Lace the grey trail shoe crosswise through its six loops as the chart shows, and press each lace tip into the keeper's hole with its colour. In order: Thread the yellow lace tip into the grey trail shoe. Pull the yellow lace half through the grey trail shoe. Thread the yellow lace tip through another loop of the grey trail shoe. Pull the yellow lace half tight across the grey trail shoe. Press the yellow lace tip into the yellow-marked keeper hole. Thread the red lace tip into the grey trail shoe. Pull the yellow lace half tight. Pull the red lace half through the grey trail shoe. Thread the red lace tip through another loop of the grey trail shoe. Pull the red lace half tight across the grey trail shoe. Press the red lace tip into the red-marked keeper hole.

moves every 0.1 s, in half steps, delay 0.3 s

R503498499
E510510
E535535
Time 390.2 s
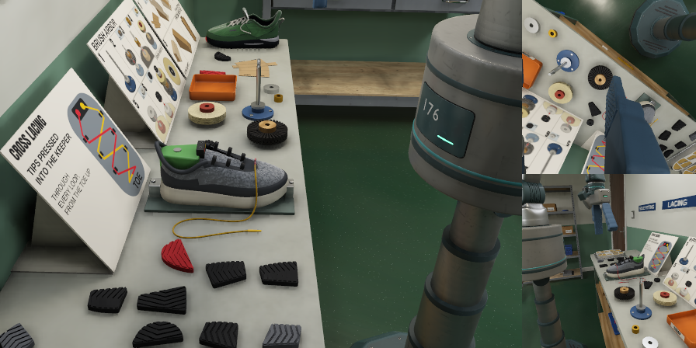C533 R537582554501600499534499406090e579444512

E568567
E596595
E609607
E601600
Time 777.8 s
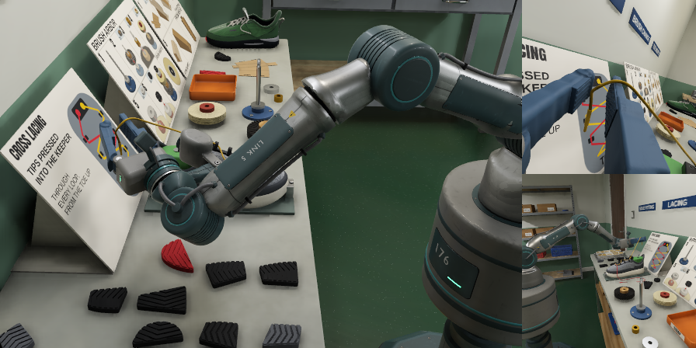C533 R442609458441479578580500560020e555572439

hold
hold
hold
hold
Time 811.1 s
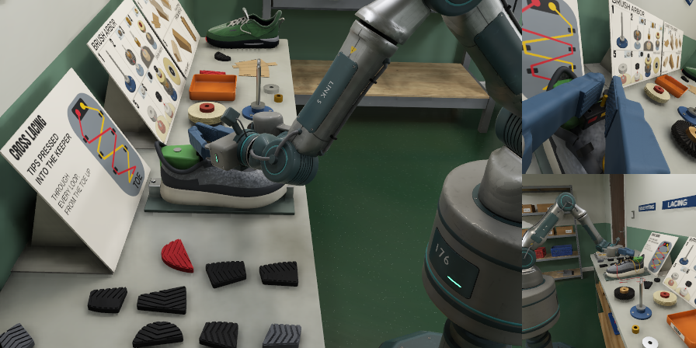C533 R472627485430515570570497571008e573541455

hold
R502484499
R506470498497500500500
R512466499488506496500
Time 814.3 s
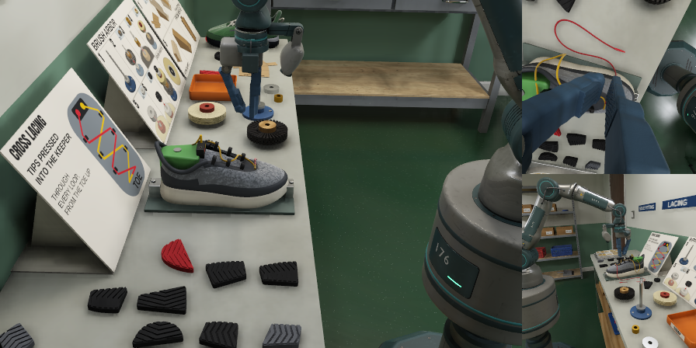C533 R499624498500600500600500501008e588528483

hold
hold
R504520520500502500503
R502544538500504500503
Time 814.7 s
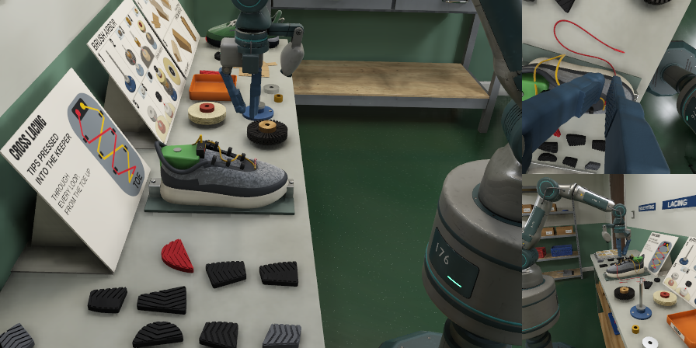C533 R499625499500600500600500501008e588528483

R502568536500504500503
R502578520502502500497
R504584508
R502584502
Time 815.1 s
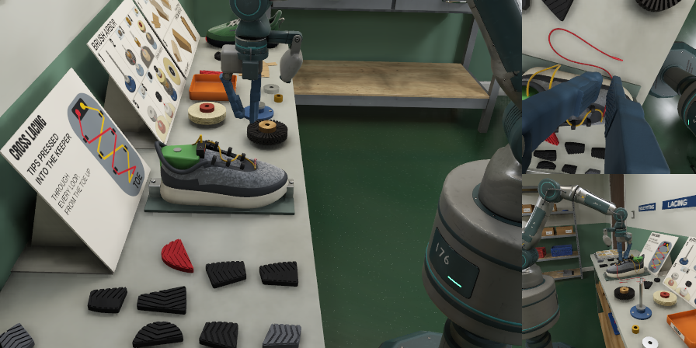C533 R499632504500600499600500499011e586530485

R502582500
R502574498
R504544498
hold
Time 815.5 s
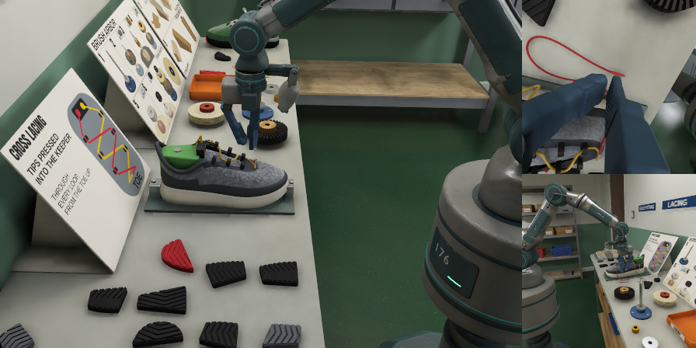C533 R499650506500600500600500498005e579535488

hold
hold
hold
hold
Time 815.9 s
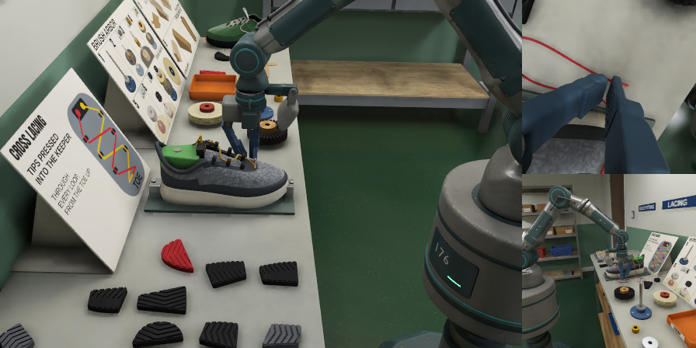C533 R499659506500600500600500498005e575538489

R502498498
R500498498
hold
R502496498
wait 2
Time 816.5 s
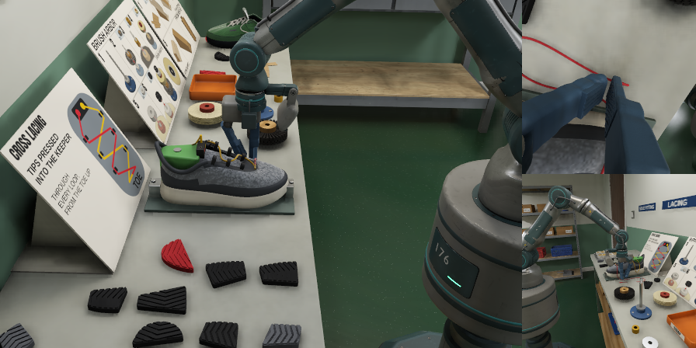C533 R499659506500600500600500498005e575539489

R492512500500498500500
R482526500500496500500
R484526498
R500516498
R528504498
R552500496
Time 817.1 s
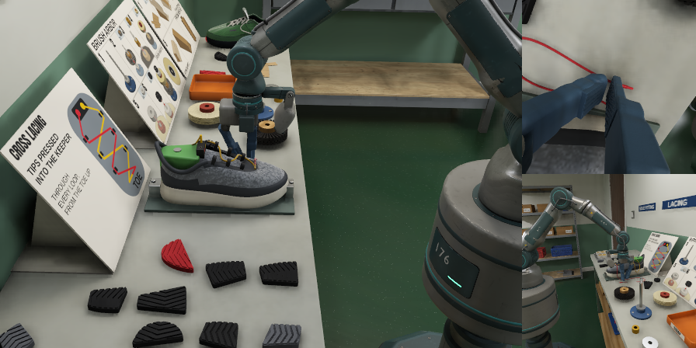C533 R497662506500600500600500500005e572541489

R564500494
R564500494
R564500496
R564500498
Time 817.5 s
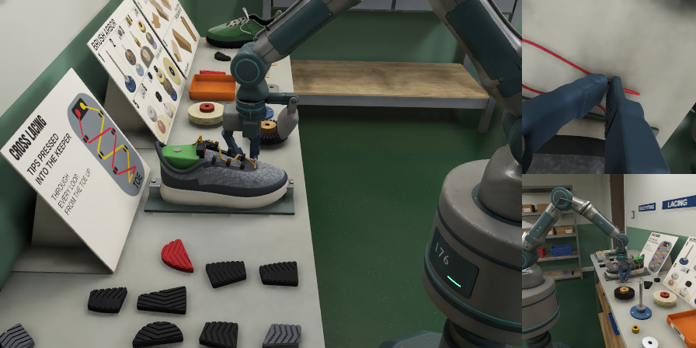C533 R500664505500600500600500500005e574539489

R564500500
R564500500
R566500498
R560498498
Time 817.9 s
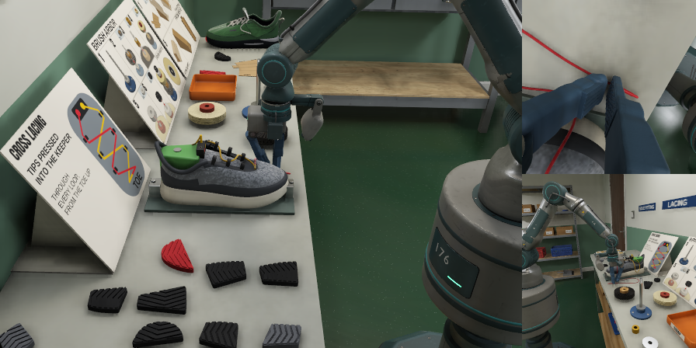C533 R513664504500600500600500500005e582533488

R524488500
R484480500
R446484498
R428494498
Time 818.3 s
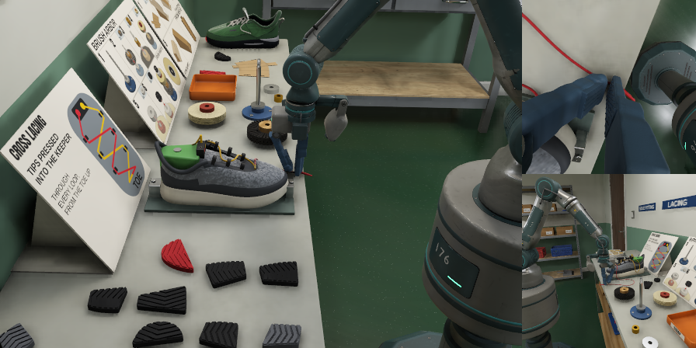C533 R527664504499600500600501500005e589528488

R424500500
R432500500
R458506498
R490514498
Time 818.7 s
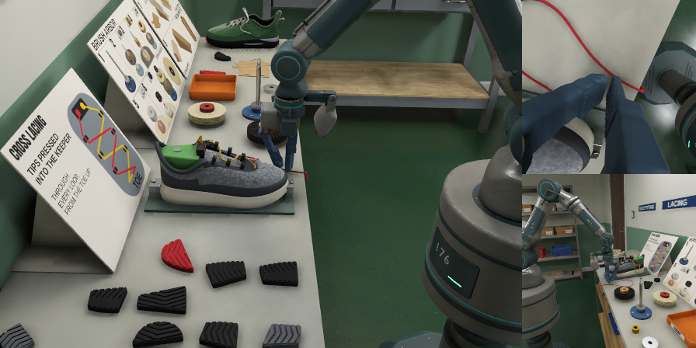C533 R518661504500600500600500500005e585531488

R526510500
R554502500
R566496500
R568496498
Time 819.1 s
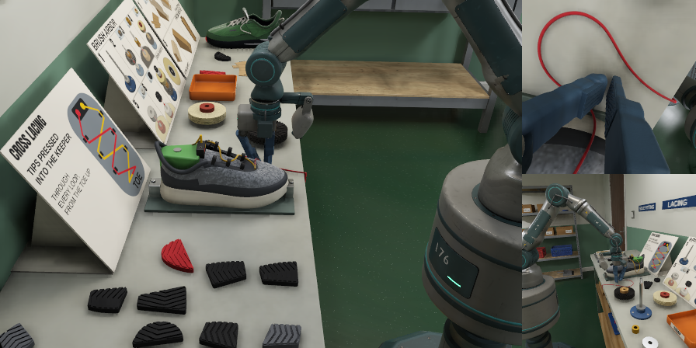C533 R508664504501600500600499500005e578536488

R568498498
R564496498
R548482500
R530470500
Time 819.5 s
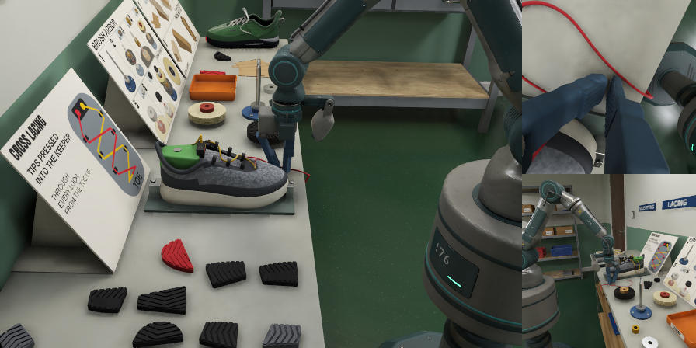C533 R520664504500600500600500500005e585531488

R514476500
hold
hold
hold
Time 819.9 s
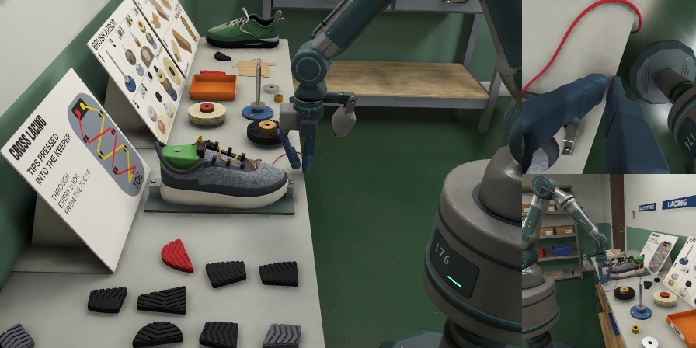C533 R530662505500600500600500500005e593526487

R502496498
hold
hold
hold
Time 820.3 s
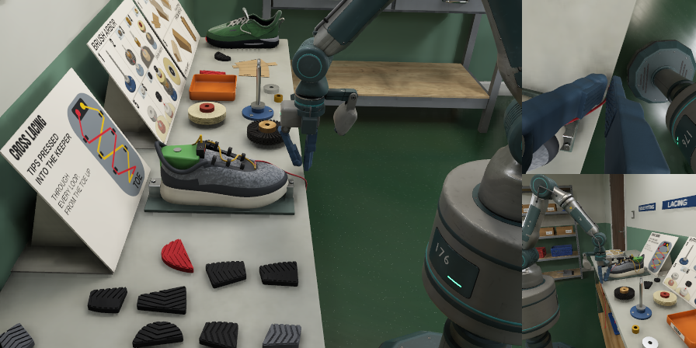C533 R531660505500600500600500500005e593526487

hold
hold
hold
hold
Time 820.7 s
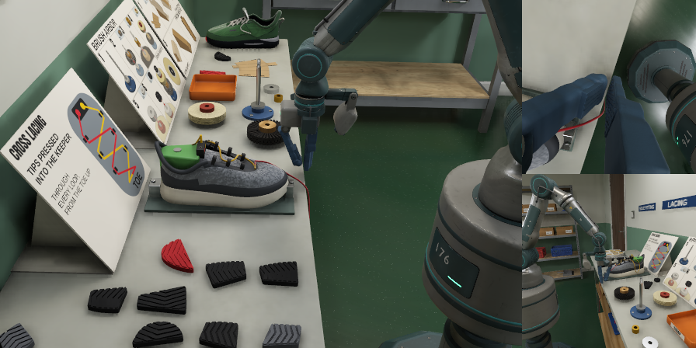C533 R531660504500600500600500500005e593526487

hold
hold
hold
hold
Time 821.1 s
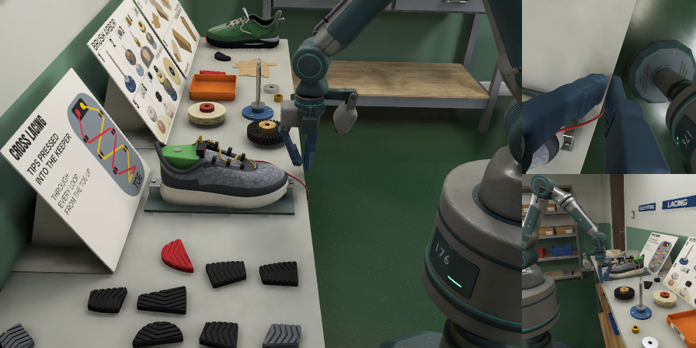C533 R531660505500600500600500500005e593526487

hold
hold
hold
hold
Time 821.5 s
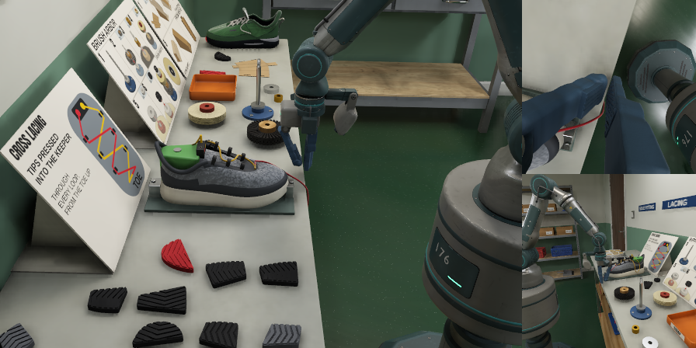C533 R531660505500600500600500500005e593526487

hold
hold
hold
hold
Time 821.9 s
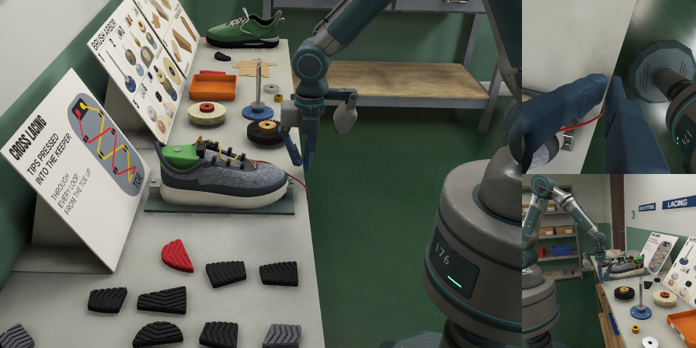C533 R531660505500600500600500500005e593526487

R512500486516496504510
R522502472530492510500
R526500462536492512500
R525500467538492511500
